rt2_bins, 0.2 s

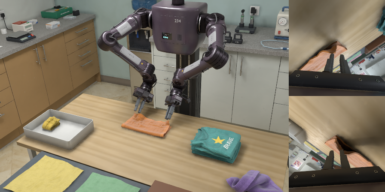R 402 -106 56, 78 1 -62, -45 69 -56, 16. L 402 86 56, 78 0 -62, 44 71 55, 16. Base. Camera 1732 708 985, -76 -44 -47, -47 88 -5

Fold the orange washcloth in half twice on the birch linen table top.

0 117 124 134 128 141 128 217 117 130 134 129 142 128 219 128 128 128
